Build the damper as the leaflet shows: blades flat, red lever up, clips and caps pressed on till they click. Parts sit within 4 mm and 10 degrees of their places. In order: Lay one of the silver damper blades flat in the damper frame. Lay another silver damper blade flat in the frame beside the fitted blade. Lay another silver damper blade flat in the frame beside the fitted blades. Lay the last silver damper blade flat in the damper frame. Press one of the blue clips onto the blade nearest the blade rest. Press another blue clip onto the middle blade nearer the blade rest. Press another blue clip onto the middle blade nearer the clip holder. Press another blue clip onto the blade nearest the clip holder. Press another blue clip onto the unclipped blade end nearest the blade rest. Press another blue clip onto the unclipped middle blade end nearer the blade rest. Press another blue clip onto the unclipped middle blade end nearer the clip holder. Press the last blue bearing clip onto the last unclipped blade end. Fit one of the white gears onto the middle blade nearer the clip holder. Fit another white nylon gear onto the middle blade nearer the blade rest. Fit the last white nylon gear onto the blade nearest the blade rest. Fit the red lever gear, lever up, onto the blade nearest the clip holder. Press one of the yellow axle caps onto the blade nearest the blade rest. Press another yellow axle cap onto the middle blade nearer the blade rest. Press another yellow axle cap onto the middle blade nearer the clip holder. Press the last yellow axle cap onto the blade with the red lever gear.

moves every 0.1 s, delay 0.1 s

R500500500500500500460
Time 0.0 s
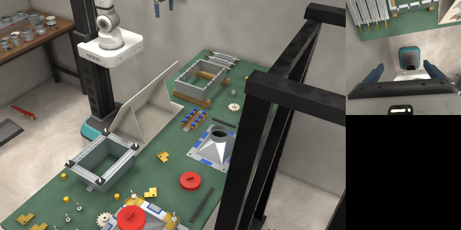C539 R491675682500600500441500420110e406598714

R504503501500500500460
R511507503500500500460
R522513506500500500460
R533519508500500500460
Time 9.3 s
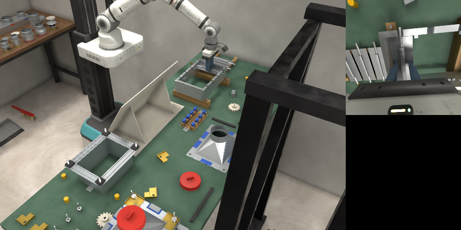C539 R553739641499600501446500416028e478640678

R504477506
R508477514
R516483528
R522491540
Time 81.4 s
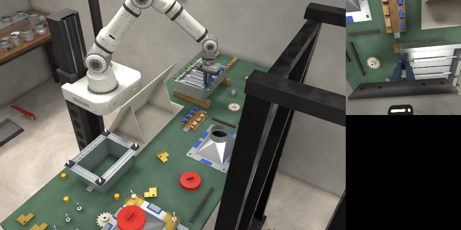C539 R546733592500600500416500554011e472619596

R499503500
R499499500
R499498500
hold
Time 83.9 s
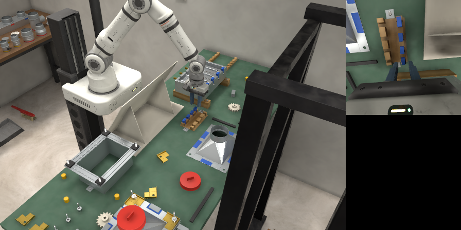C539 R530749570499600500416499554029e472620585

hold
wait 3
R500506500500500499500
R499513500
R499516500
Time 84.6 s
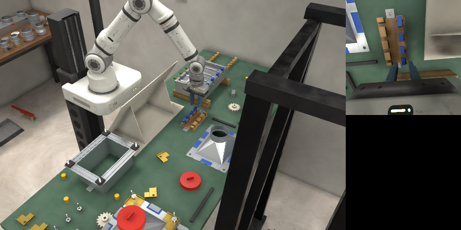C539 R530751570500600500416500554029e473621584

R500513500
R500507500
hold
hold
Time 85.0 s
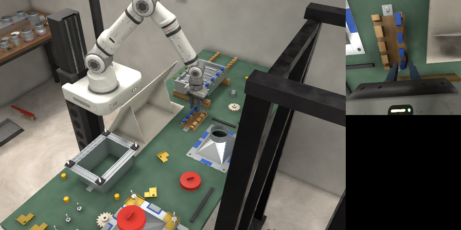C539 R530756570500600500416500554029e475623584

R500500500500500500471
hold
hold
hold
hold
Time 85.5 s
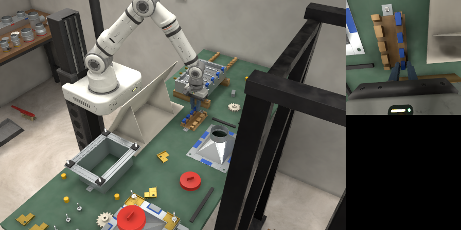C539 R530756570500600500416500554012e475623584

hold
hold
hold
R500492500
R500482500
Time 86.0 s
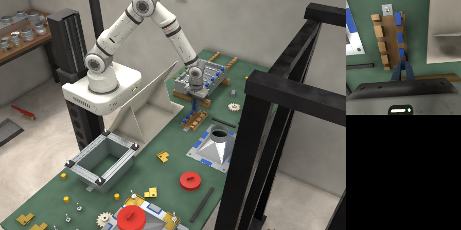C539 R530755570500600500416500554011e474622584

R499468502
R500458506
R501454515
R501454524500499500500
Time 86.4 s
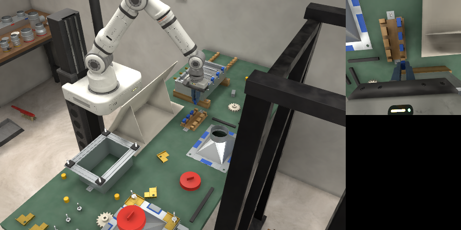C539 R530738573500600500416500554011e465615588

R502459534
R502465540
R503472545500500501500
R503477548
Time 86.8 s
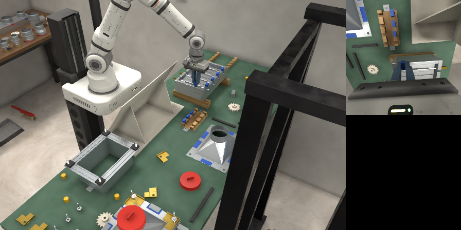C539 R531724587500600500415501553011e457610594

R504481550500499500500
R504484552
R504488553
R505492553
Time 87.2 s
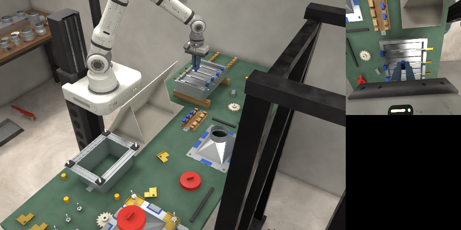C539 R532716609500600499415501552011e454608602

R505498553
R506502554501501500500
R506506553
R506510551
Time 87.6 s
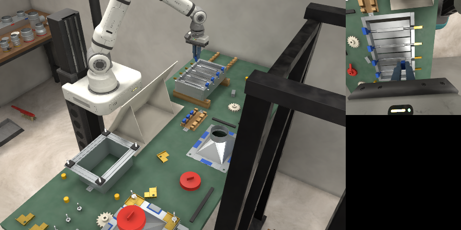C539 R534716632500600499415500553011e456609610

R505515546
R504518537
R503519522
R502517510501501499500
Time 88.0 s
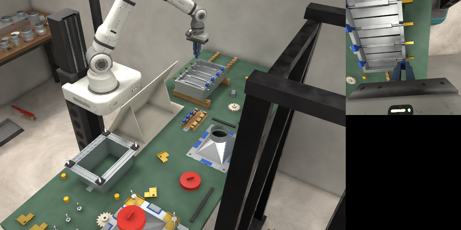C539 R535723651500600499415500553011e463615621

R500513503
R499507500
R500503500
hold
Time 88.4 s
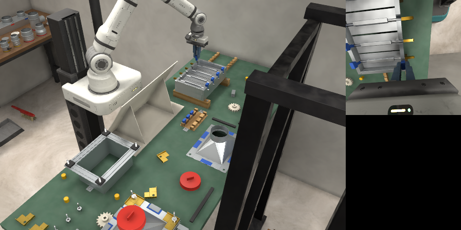C539 R535727651500600500416500554011e464616622

R500500500
hold
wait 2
R500504499
R500509499500500501500
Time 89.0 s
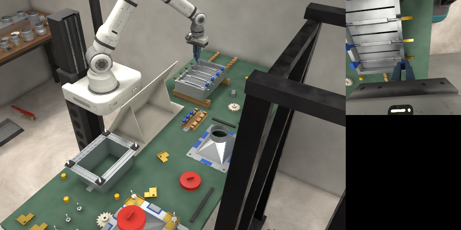C539 R535728651500600500416500554011e464616622

R501512499
R501512500
R499513500
R499514500
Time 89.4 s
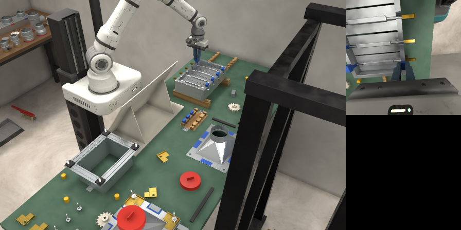C539 R536733651500600500416500554011e467618623

R500514500
R499517500
R499518500
hold
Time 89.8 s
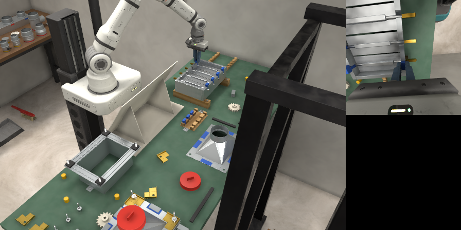C539 R536733651501600500416501554011e468619623

hold
R499513500
R499508500
R499503500
R499499500
R499498500
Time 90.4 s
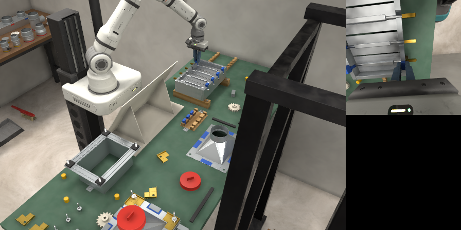C539 R536733651500600500416500554011e467619623

hold
hold
R499498500500500500515
hold
hold
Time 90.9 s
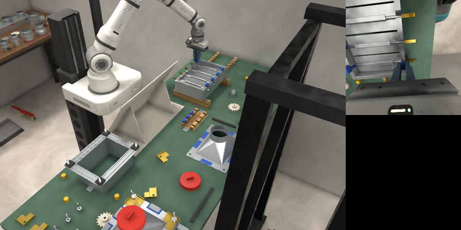C539 R536733651500600500416500554018e467618623

hold
hold
R500500500
R500495500
R500488500
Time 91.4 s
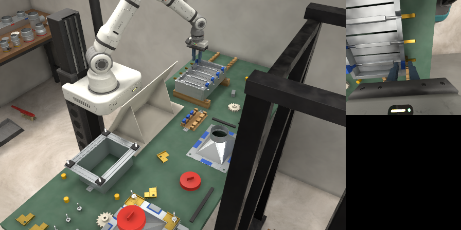C539 R535733651500600500416500554026e467618622

R499482496500500500503
R499480490
R498481477
R497484462499500500500
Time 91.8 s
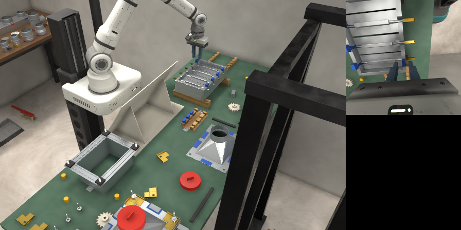C539 R535725648500600500416500554029e462614619

R495488451
R495492447
R495497445499501499500
R494501445
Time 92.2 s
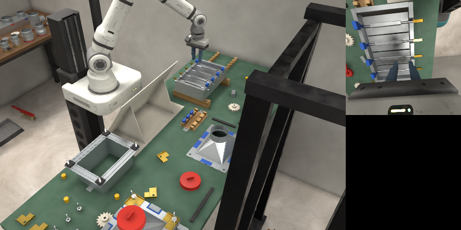C539 R534721627500600499416501554029e458610609

R493504446
R493508447
R492512447
R492514448
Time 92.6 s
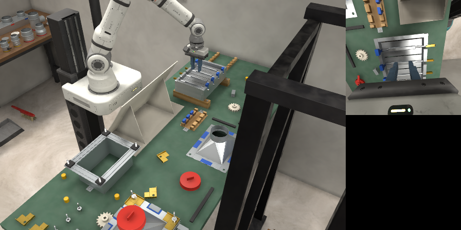C539 R532723607501600499416501555029e456609602

R492516449500500501500
R492519450
R491522450500499500500
R491524452500499500500
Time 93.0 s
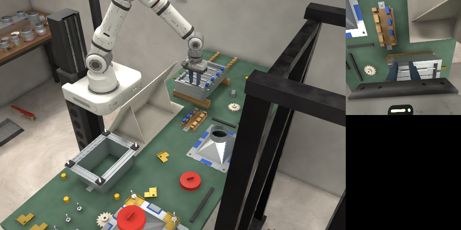C539 R529730584500600500416500555029e459610593

R492526457
R494529464
R495528475
R497523487
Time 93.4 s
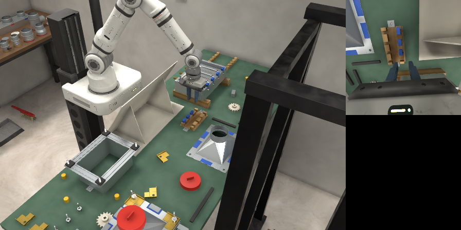C539 R526741566500600500416500554029e464615584

R499516496
R500510500
R500505500
R500502500
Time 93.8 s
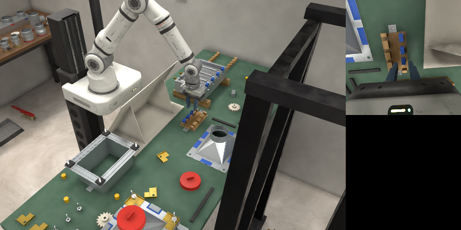C539 R525749562500600500416500554029e469619581

hold
hold
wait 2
R500506500
R500513500
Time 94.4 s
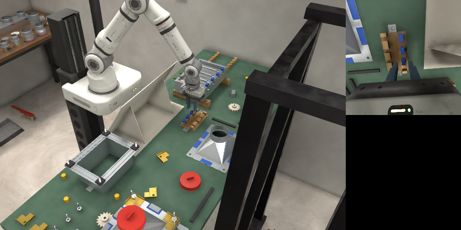C539 R525750562500600500416500554029e470619580

R500515500
R500513500
R499508500
hold
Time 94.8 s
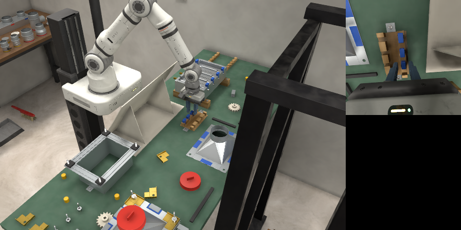C539 R525756562500600500416500554029e473622579

hold
R500499501500500501471
hold
R500500500
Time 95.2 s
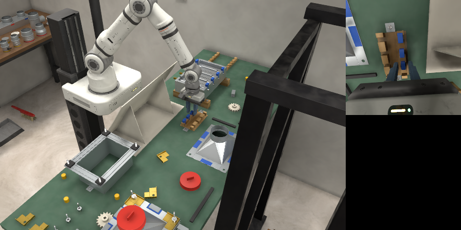C539 R525756563499600500416500554018e473622579

hold
hold
hold
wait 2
R500492500
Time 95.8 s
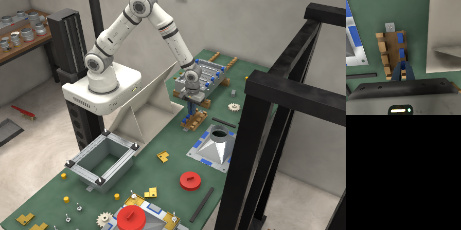C539 R525756562499600500416500554011e473622579

R500481501
R501467504
R502457509
R505455520500499499500
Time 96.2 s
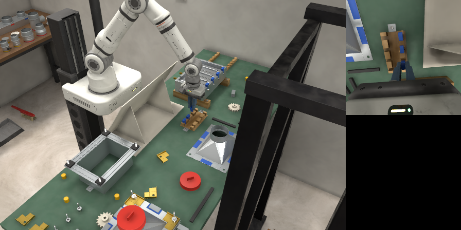C539 R526743564500600500416500554011e466616583

R507458531
R509465540
R511472546501500500500
R510478549
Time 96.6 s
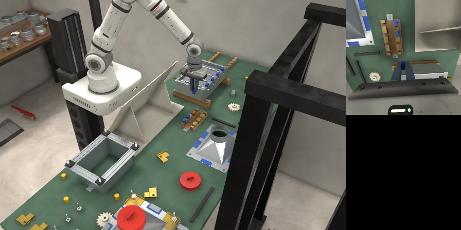C539 R528729578500600499415501553011e459611590

R508481551
R505484553
R503486554
R500489555
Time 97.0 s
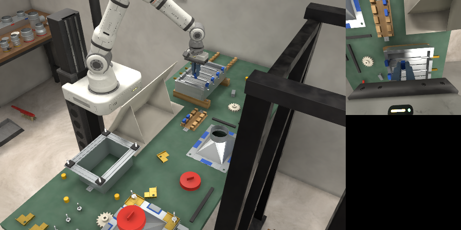C539 R531721600501600500415501553011e455608599

R497492555
R496495555
R495499554
R495507548500500501500
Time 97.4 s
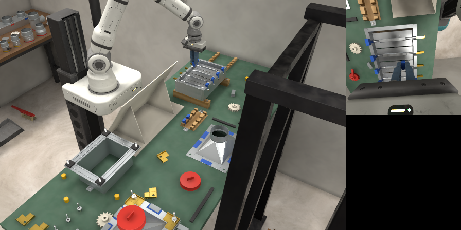C539 R529718627501600500415501553011e453608609

R495514540
R497518525501501501500
R499517511
R500513502
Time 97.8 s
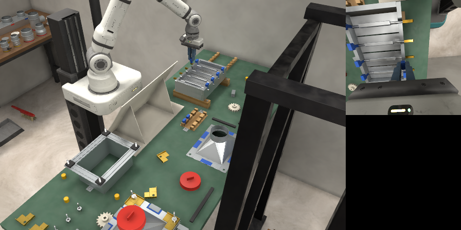C539 R527725638499600500416499554011e457611615

R500509500
hold
hold
hold
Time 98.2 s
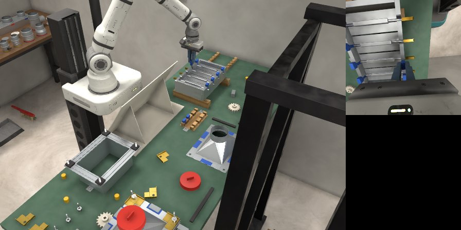C539 R527727638499600500416499554011e458611615

hold
R500500500
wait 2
R500504500
R500508500
R500511500
R500512500
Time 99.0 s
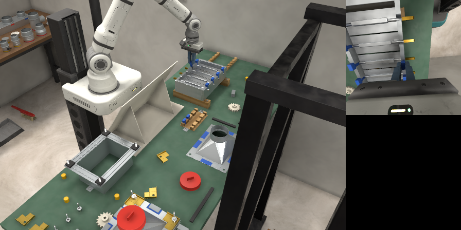C539 R527730638499600500416499554011e460612616

R500513500
R500514500
R500514500499500500500
R499516500
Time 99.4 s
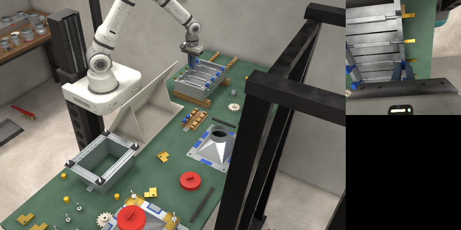C539 R528733638500600500416500554011e462613616

R499517500
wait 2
R499512500
R499507500
R499502500
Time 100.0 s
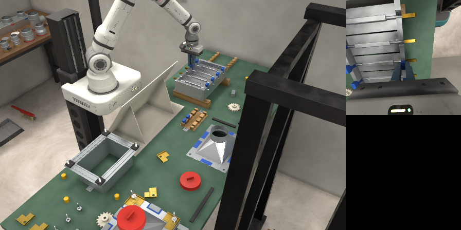C539 R528733638500600499416500554011e462613616

R499498500
hold
hold
R499498500500500500515
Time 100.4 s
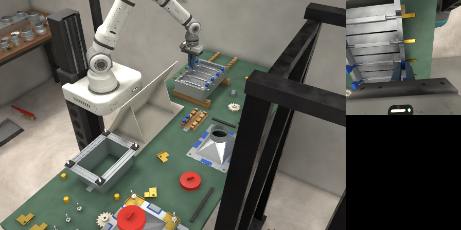C539 R528733638500600499416500554011e461613616

hold
hold
R500499500
R501498500
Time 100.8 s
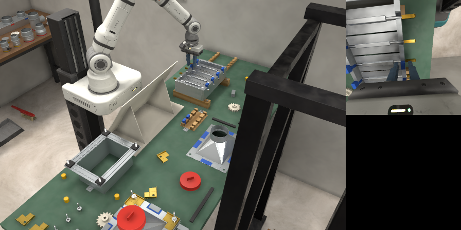C539 R527733638500600499416500554026e461613616

R500491500
R500483499
R501478492500500501500
R503477481501500502503
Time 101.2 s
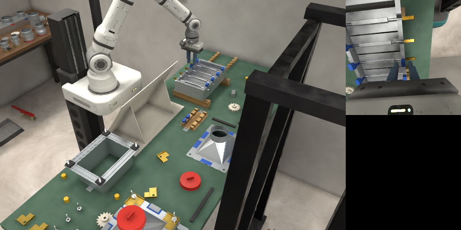C539 R528728638500600499416500554026e459612616

R505484465501501503500
R506492452501501503500
R505501446500501503500
R503506444500501502500
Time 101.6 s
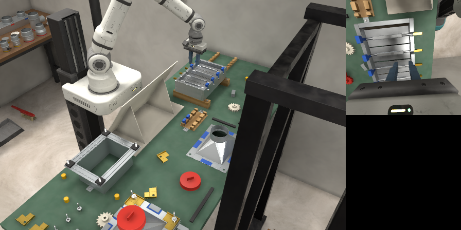C539 R530722622496600501416496555029e457610609

R499510444
R495512444
R492513445
R490514446
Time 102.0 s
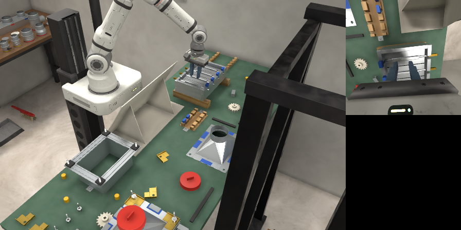C539 R529727595494600501417494555029e460611597

R489516447499499498500
R488517448
R486519448499499498500
R487521449499499498500
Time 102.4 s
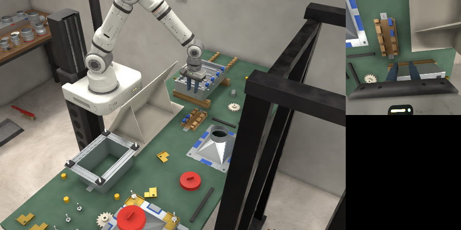C539 R525735572497600501416497554029e461612587

R488523455499500498500
R490524462499500498500
R493523476
R496520488499500499500
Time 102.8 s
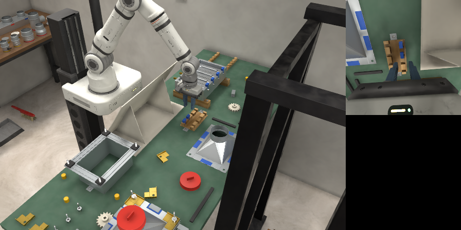C539 R521745556500600501416499554029e464616578

R499514496
R500508500
R500503501
R500501501
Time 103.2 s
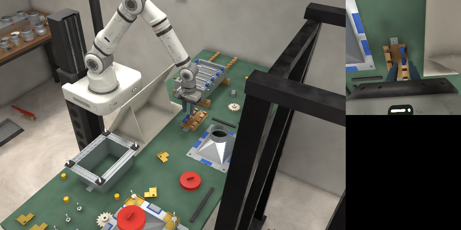C539 R520749555500600500416500554029e466618577

hold
hold
hold
R500506500
R500513500
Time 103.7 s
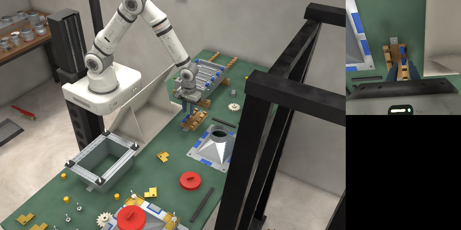C539 R520750555500600500416500554029e467618577

R500516500
R500513500500499500500
R499507501
hold
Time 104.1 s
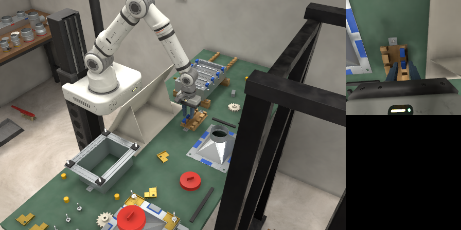C539 R520756555500600500415500553029e470621575

R500500500
R500500500500500500471
hold
R500499500
hold
